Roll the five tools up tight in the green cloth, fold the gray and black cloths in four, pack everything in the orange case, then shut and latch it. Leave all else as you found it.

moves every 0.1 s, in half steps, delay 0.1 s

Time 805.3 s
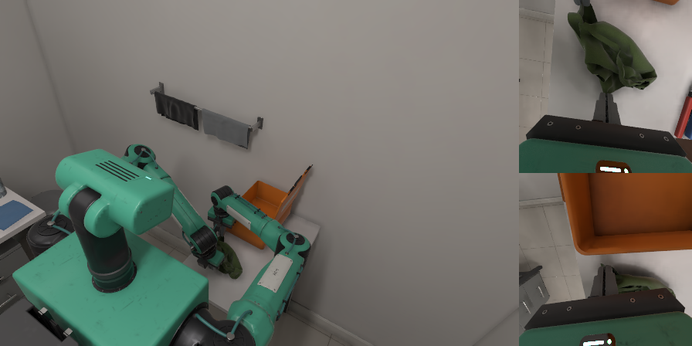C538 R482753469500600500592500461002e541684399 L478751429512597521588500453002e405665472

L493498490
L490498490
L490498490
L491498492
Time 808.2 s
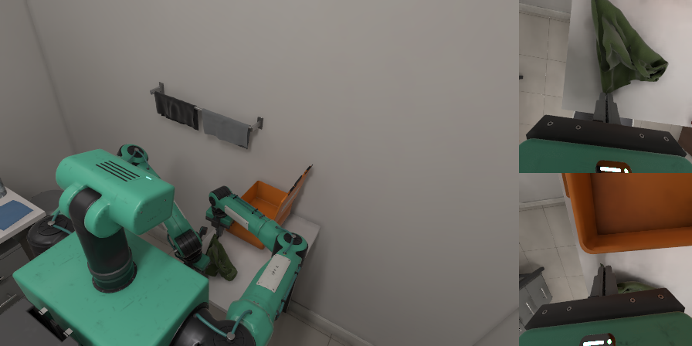C538 R480754470500600500591500458002e539685400 L465752425511597521588500453002e396666473

R485508505501506501500 L466508515
R485510505 L471510511
R487512505 L475514509
R487514505 L475516509
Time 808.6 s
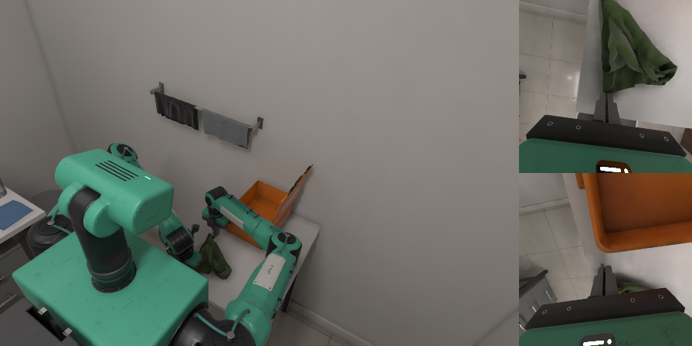C538 R476757472500600500589500454002e535686401 L457754429511597521588500453002e387667473

R487514505 L476516510
R487514505 L476516508
R489512506500502500513 L479514508500500500513
R493506502 L487508502
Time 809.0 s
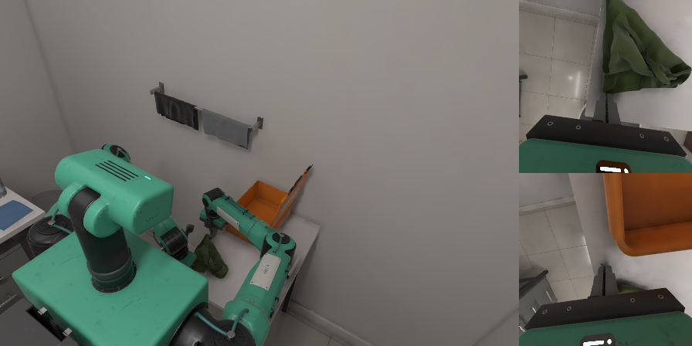C538 R473760473500600500589500454002e531688402 L452758431511597521589500453002e380668472

R499502499
L501500499
R501498496501500499515 L501498499500500500515
hold
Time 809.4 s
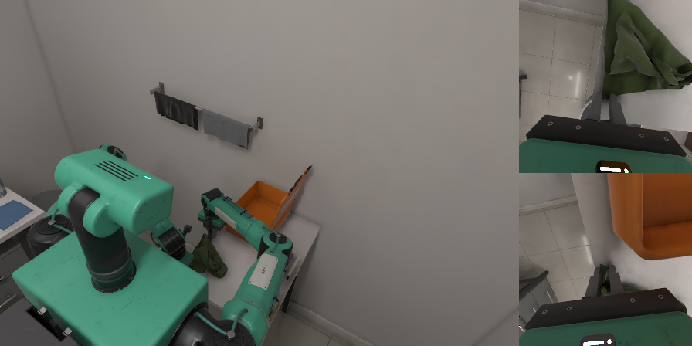C538 R472761474500600500588500453015e529689402 L450760432511597521588500453015e378669472

R501494496500500500503 L500496497
R510474493 L505482491
R520454488500500500504e528474497 L512464484501500501504
R525444485 L515458481
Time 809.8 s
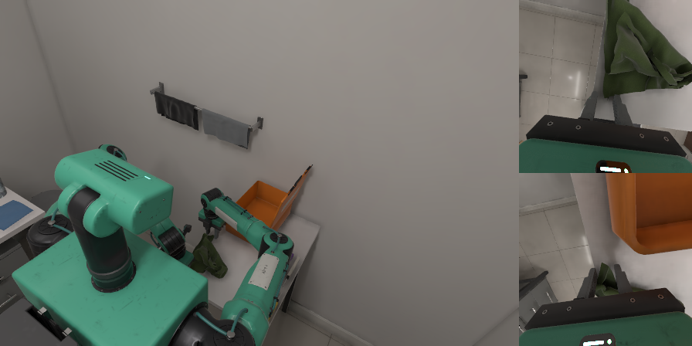C538 R473759473500600500588500453033e530688402 L450758432511597521588500453030e378668472

R525444482500500500503 L515458481e520470505
R524444484 L514458483
R525448482500498500500 L515460484500500500505
R538462475501490501500 L521476487501500499500
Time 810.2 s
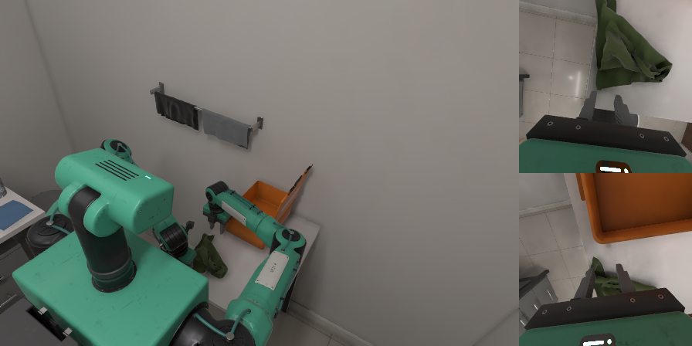C538 R478747470500600501588500453040e538681401 L454749428511597521588501453034e383662473

R553478468503484503504 L527488490504500498504
R560486463503480503500 L532494489504500498500
R560486463504480504503e563494460 L532496489504500498504
R559486465503480506500e561490459 L529496489504500498500
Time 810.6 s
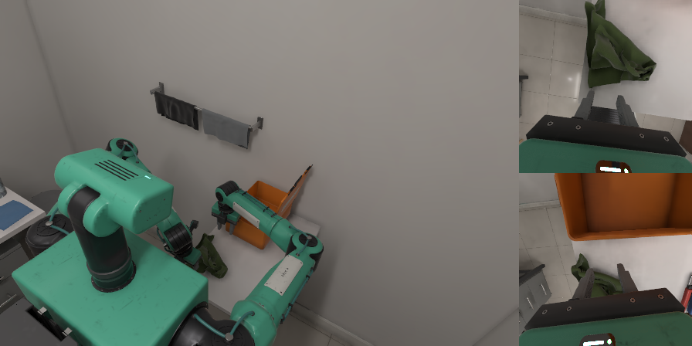C538 R488742464499600503593502463044e551679394 L459745426512597523588500453043e390661473

R557486463503480503500 L528494491503500497504
R557486463503480503500 L530494492503500497500
R559486465503480503504 L528496491504500498504
R559486465503480503500 L529496489504500498500
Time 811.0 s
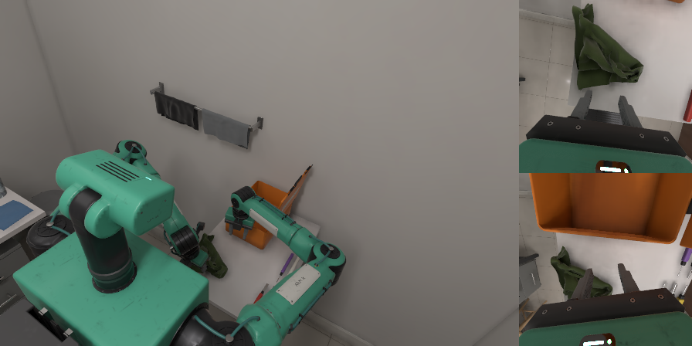C538 R501739457495600505597506478047e565677384 L466745424513596525589500454051e398662473

R559486465503480503500 L531494491504500498504
R557486463503480503500e544492448 L531494491504500498500
R557486463503480503505e543488447 L529496489504500496504
R557486463503480503500 L528496491504500496500
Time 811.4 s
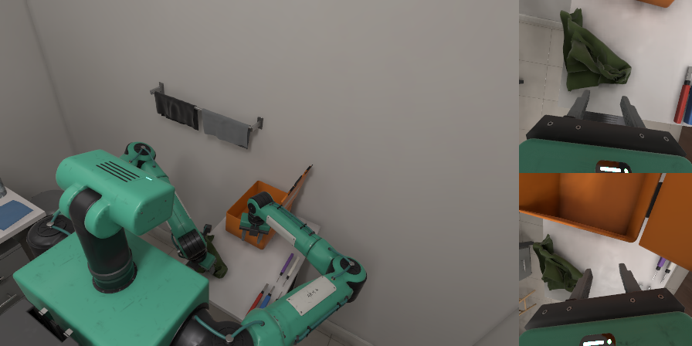C538 R514736449492599507599509493051e576676372 L473744423514595528589501454059e406663471

R557488466503482503500 L527496492504500498503
R557486466503482503500 L528494491
R556486465504480504504 L528496491504500498504
R556486465504480504500 L528496491
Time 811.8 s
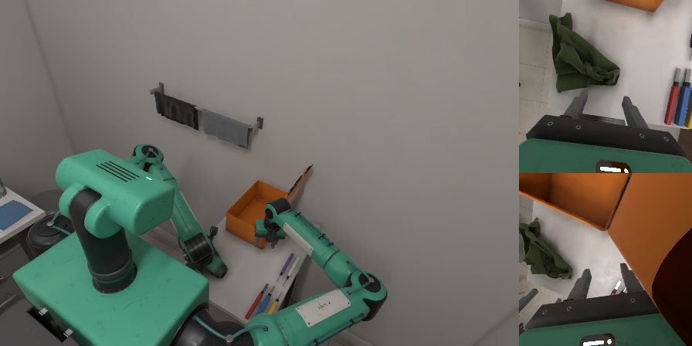C538 R527733442488599508599511508056e584674359 L479743421515594531589501454066e413663470

R554488466503482503500 L525494491503502497500
R532492481501488501500 L515496495
R507496493 L504498498501500499500
hold
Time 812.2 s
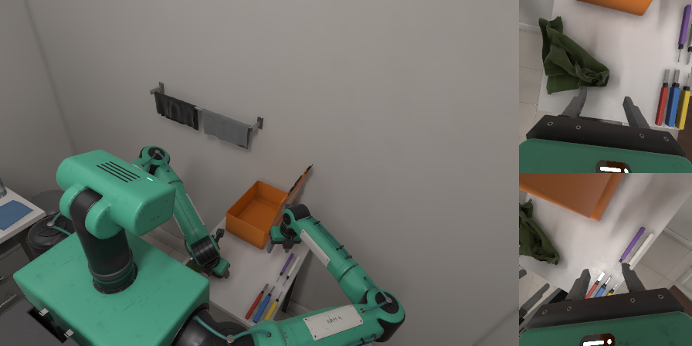C538 R538731435484598509597513521060e589673348 L485742419517593533588501453070e418663468

hold
hold
R499498499
R497498500
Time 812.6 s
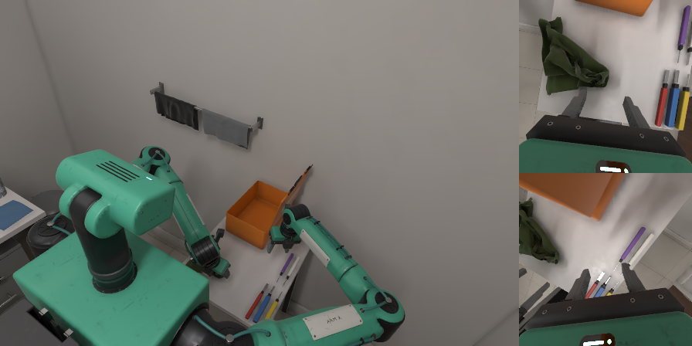C538 R538731435484598509597513522060e589673348 L485742420517593533588501453070e419663468

hold
hold
hold
R469502515497510497497e487496534 L485502510499500501494
R443508531494520497495e472498564 L472504523496500502500
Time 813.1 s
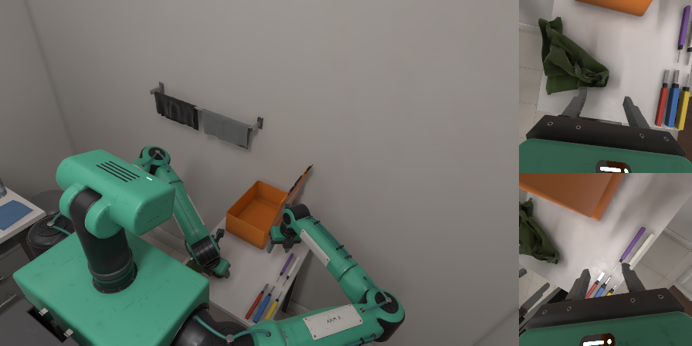C538 R538731435484598509597513522060e589673348 L485742420517593533588500453070e419663468

R432510540494522497500 L465504530
R433508538496522496500 L465504530497500500494
R434508534496524496500 L468504528496500502500
R436508533496524496495 L469502526496500502494
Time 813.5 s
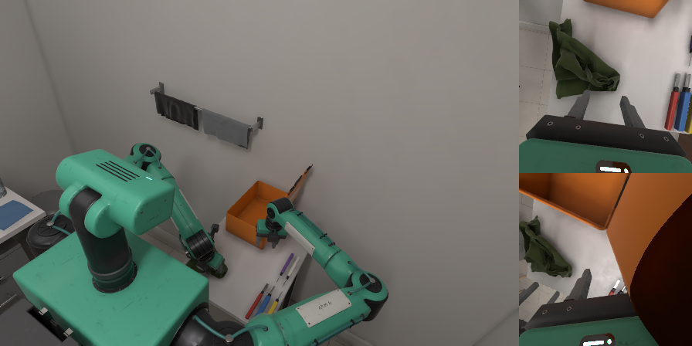C538 R525733443488599507599511505055e583674362 L478744426516594531588500453058e409663471

R436510535496522496500 L469502526496500502500
R436510535494522497500 L468504528496500502494
R436512535496524496500e445502563 L471506525e458490504
R436514535496526496496 L476506519499500501494
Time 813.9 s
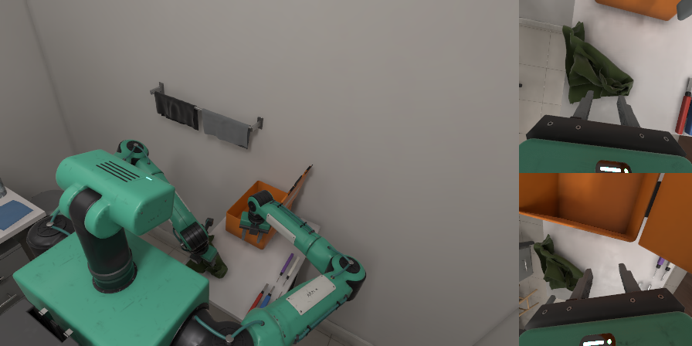C538 R511736451492600504599508487050e572676376 L472745432515595527588500453046e397661473

R436514535498528496500 L479506516
R439516535498528496500 L479508519499500501494
R439516535496528496500 L478508517497500503500
R436514535496528496496 L478506517499500501494
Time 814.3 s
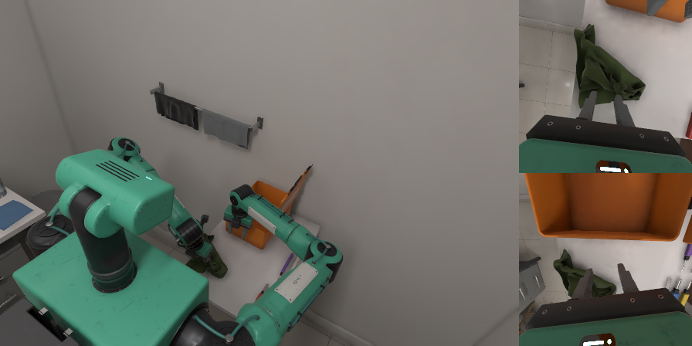C538 R497740460496600502594504467046e559677388 L467747437514595526588500453034e390660473

R436514535498528496500e429506545 L478506517497500500500
R440516534498528496500e430502541 L479508516
R452522527500522497500e441510530 L486508512
R464528518500516500500 L494508506
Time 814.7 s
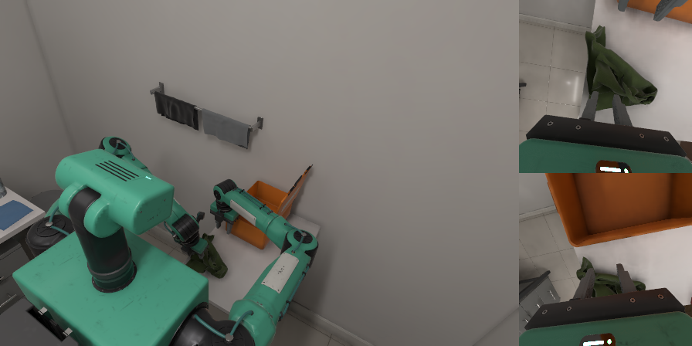C538 R483744468500600499585500447042e544679399 L462749441514596524588499453028e382660473

R471530513501516501500 L497508503
R471532513503516500500 L496510502
R468532513503514500500 L494510503
R471528513500512500500 L494510503
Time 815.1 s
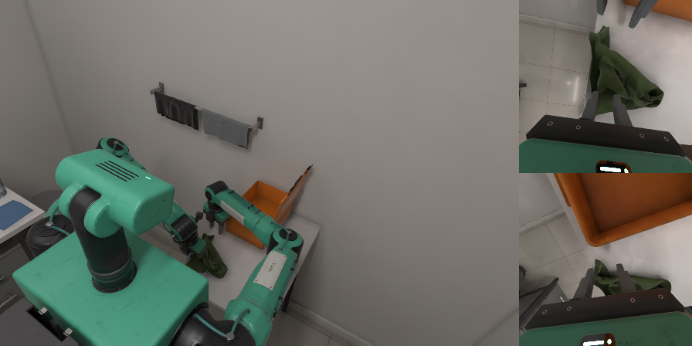C538 R475751472500600500577499436042e534683402 L461751442514596524588499453028e381661473

R482516507500508500500
R494504500
hold
hold
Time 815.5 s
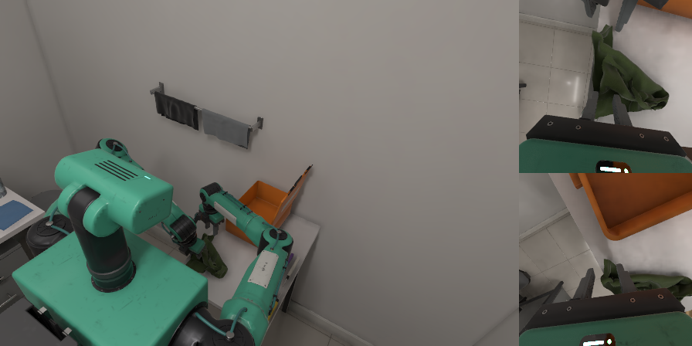C538 R471755475500600499573499432042e529686403 L460753443514596524588499453028e380662473

hold
hold
hold
R503498497
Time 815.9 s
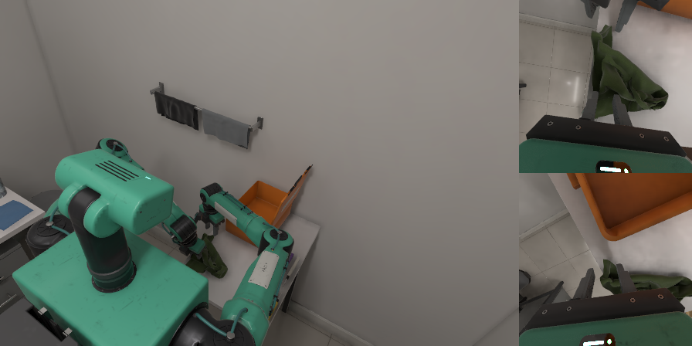C538 R471755475500600500573499432042e529686403 L460752443514596524588499453028e380662473

hold
hold
hold
R503502497 L518492490501500501503
R504506498 L535486481503500500508
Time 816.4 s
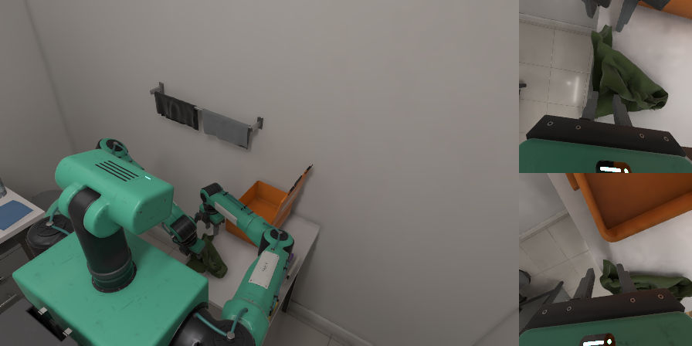C538 R471755475500600500573500432042e529686403 L460752443514596524588499453028e380662473

R506510497 L542482476
R506510497501500501497 L540482475503500500504
R504510496501500501497 L540482475504500498500
R504510496 L542486476504500498504
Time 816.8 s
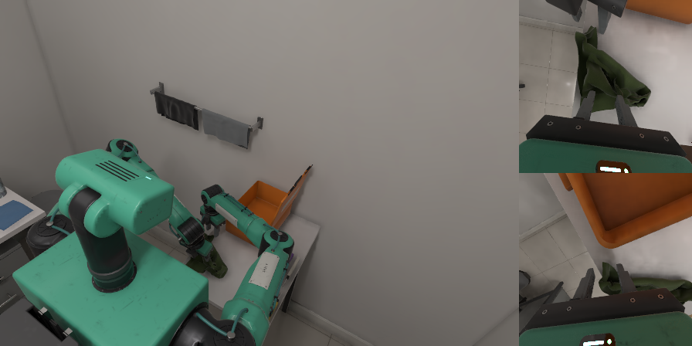C538 R472757475500600500573500432039e530687403 L468749439513596526588500453040e390662473

R503510497 L543494483
R501508499 L545502491501500499503
R500508497 L545506496503500497500
R501510496 L545506496504500498503
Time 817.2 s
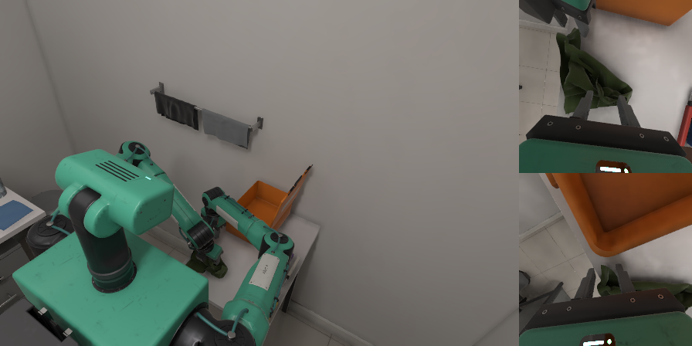C538 R473760474500600500573500432039e529689402 L478748436514595528588500453047e401663472

R501510496 L545506493504500498500e548504490
R501508496 L542504493
L525502497501500499500
R500500497
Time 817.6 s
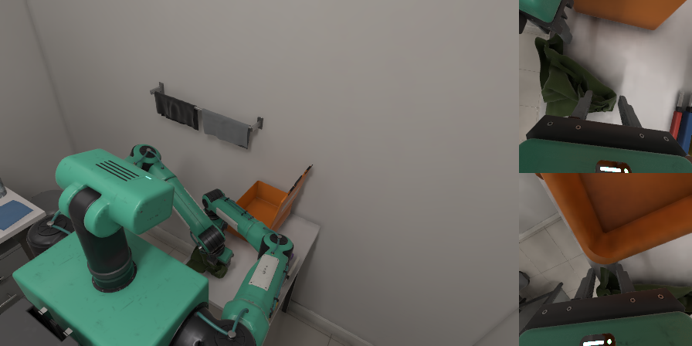C538 R473762474500600500573500432039e529690402 L487750435515594530588501453050e411664470

L500498497
R500498497500500500493
R500498497
hold
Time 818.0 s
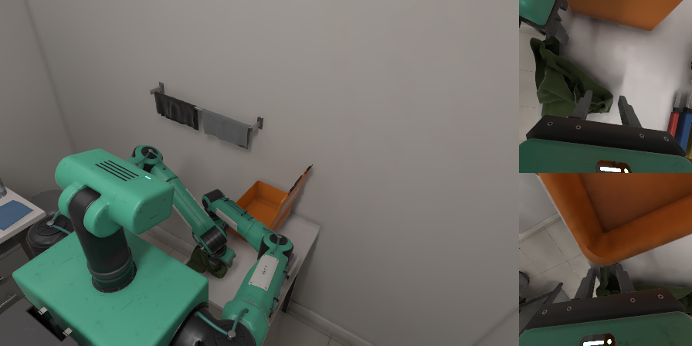C538 R473763474500600500573500432038e529690402 L488750435516594530588500453050e412664470

hold
R500498497500500500492
hold
R500498497500500500490
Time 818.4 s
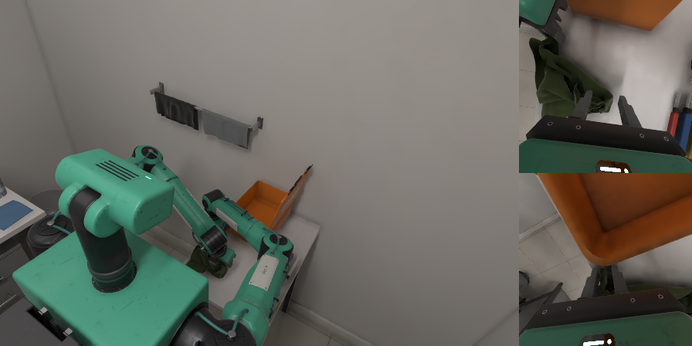C538 R473763474500600500573500432024e529690402 L488750435516594530588500453050e411664470

R500498497500500500490
hold
hold
R501498499500500500495
hold
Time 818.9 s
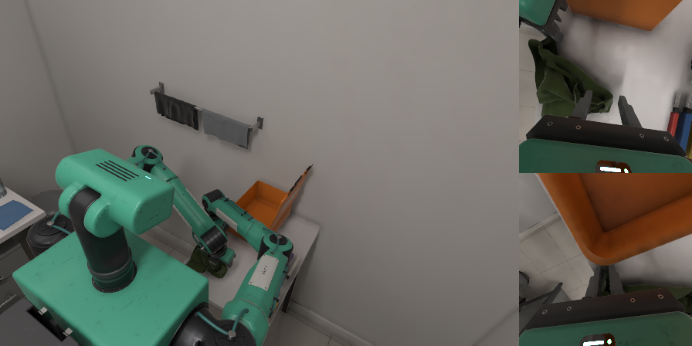C538 R473763474500600500573500432014e529690402 L488750435516594530588500453050e411664470

hold
hold
R500498497501500499495
hold
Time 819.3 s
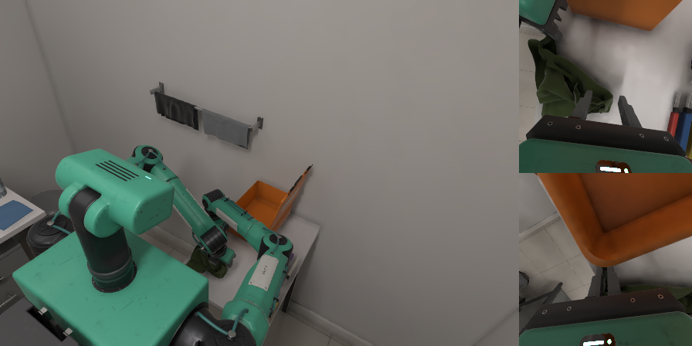C538 R473763474500600500573500432002e529690402 L488750435516594530588500453050e411664470

hold
hold
L490502490494500503494
L480506481489500506500
L475506476487500507494
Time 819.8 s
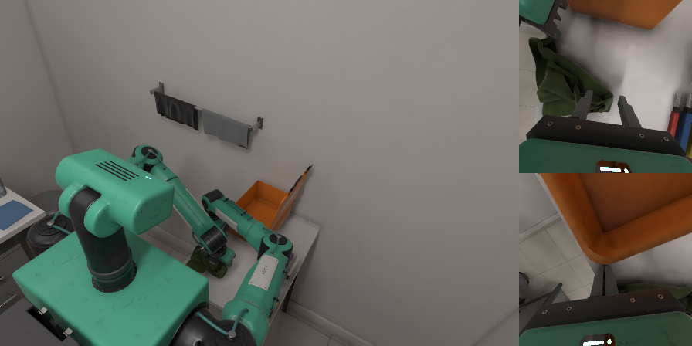C538 R473763474500600500573500432002e529690402 L488750434515595529588500453043e411665470

L474506478487500507500
L474506478486500506495
L477506478489500506500
L485512483493500504500
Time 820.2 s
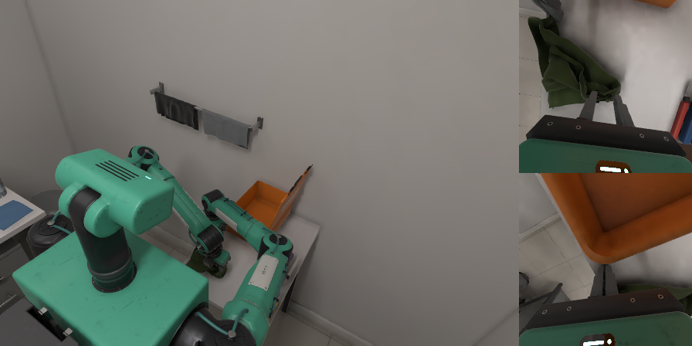C538 R473763474500600500573500432002e529690402 L482752430510598519588500453032e407666471

L494518492
L500520497
L500520497
L500520497
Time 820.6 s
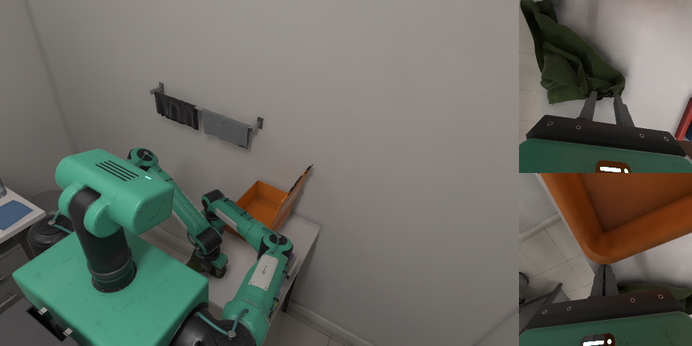C538 R473763474500600500573500432002e529690402 L480756428508598516588500453032e407669471

L500518497
L501510499
hold
L500498497
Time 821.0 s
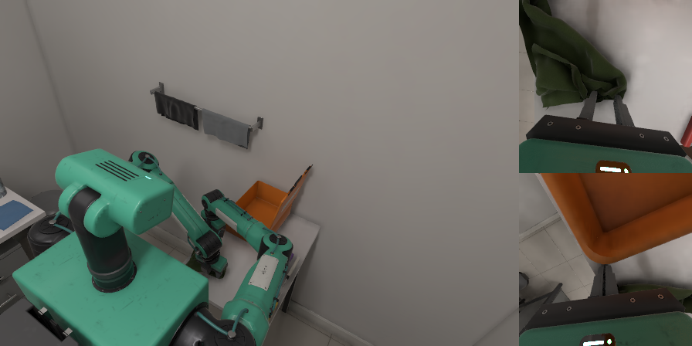C538 R473763474500600500573500432002e529690402 L480759428508598515588500453032e407671471

L500498497500500500492
hold
L500498497500500500497
hold
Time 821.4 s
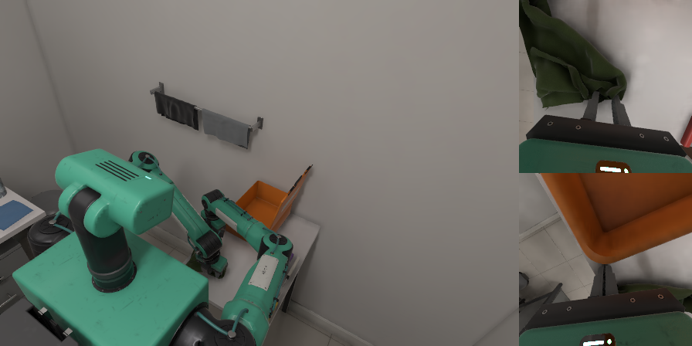C538 R473763474500600500573500432002e529690402 L480759428508598515588500453025e407671471

L500498497500500500492
hold
hold
hold
L500498500500500500494
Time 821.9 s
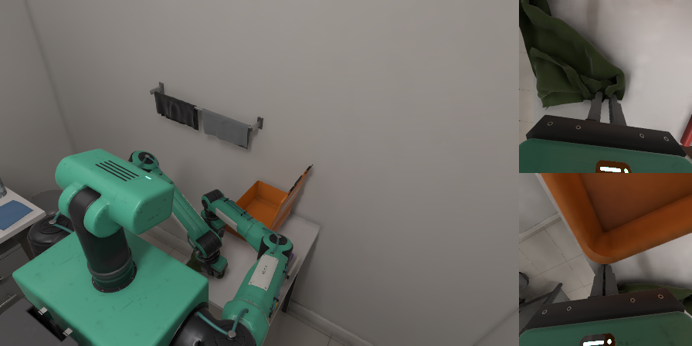C538 R473763474500600500573500432002e529690402 L480759428508598515588500453014e407671471

hold
hold
L500500497501500501497
hold
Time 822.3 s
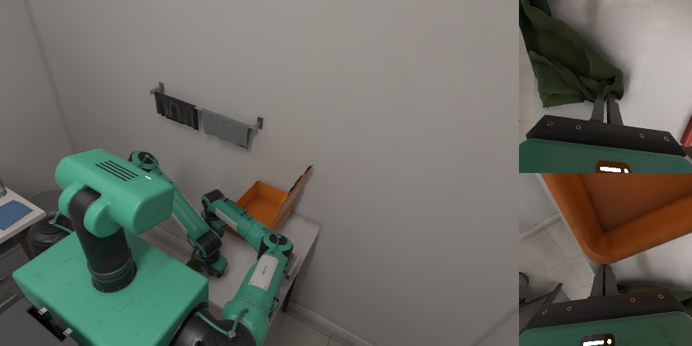C538 R473763474500600500573500432002e529690402 L480759428508599515588500453007e407671471

hold
hold
L500498497501500499497
R500496497 L501496496
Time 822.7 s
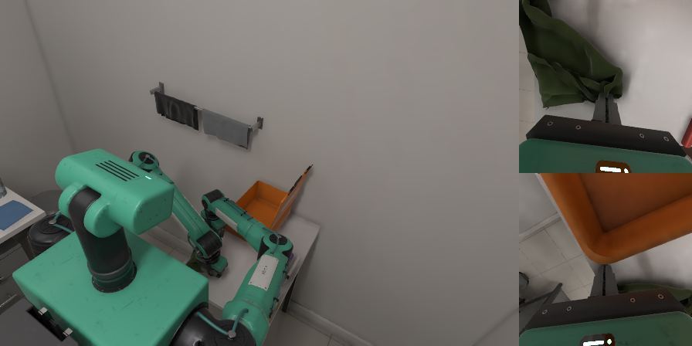C538 R473763474500600500573500432002e529690402 L480759428508598516588500453003e407671471

R500494497501496501500 L503492494500498500500
R501492499501492501500 L504488493499496499500
R501492499500490500500 L504488493499494499500
R500492497500490500500 L503490494
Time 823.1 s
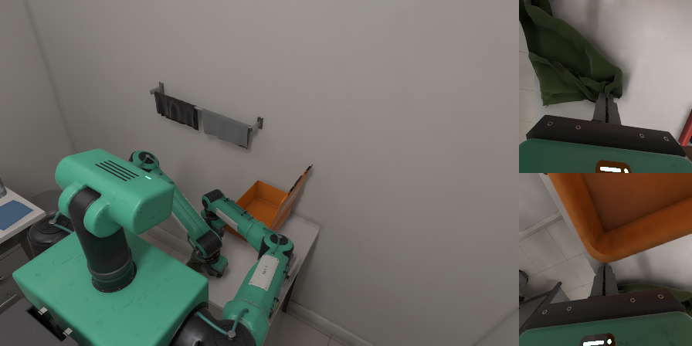C538 R473762474500600501575501434002e530690402 L480758427508598516589500454002e407671471

R499490499500492500500 L501490493500496500500
R500490497500492500500 L503488491500496500500
R500492497500490500500 L504488493500496500500
R501492499500490500500 L504488493500494500500
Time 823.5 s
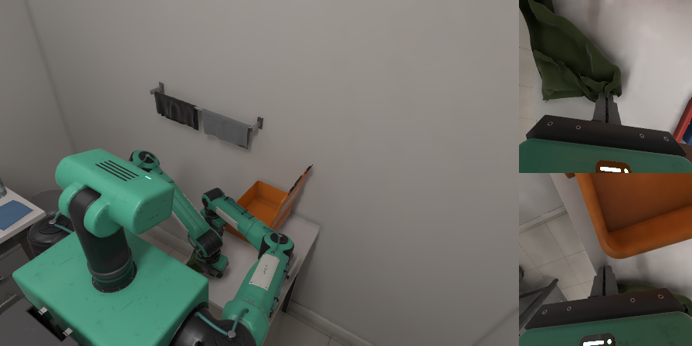C538 R473761474500600500580500439002e530689402 L481756426508598515590499457002e408670471

R500492500500492500500 L503490491
R499492499500492500500e496492504 L503490491500496497500
R500492497500490500500e499490504 L503488491500496497500
R500490497500490500500 L503488491500496500500
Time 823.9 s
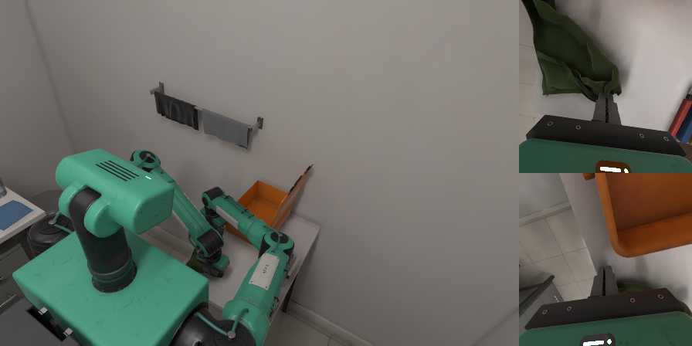C538 R473759474500600500584500445002e530688402 L481754425509598516592498461002e409670470

R501492499500492500500 L504490493500496500500
R501492499500492500500 L503490494500494500500
R500492497500492500500 L503488494500494500500
R500492497500492500500 L504488493499496499500
